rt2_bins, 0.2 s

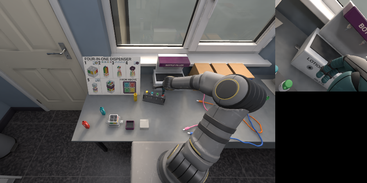R 522 -21 137, -1 0 -100, 97 -24 -1, 48, tips 13 9 104, 20 69 105, 5 70 105. Base. Head 0 52. Camera 15 161 772, 62 0 -79, 0 -100 0

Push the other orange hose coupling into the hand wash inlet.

0 128 128 128 128 128 128 102 128 128 128 128 128 128 128 128 128 127 148 128 128 128
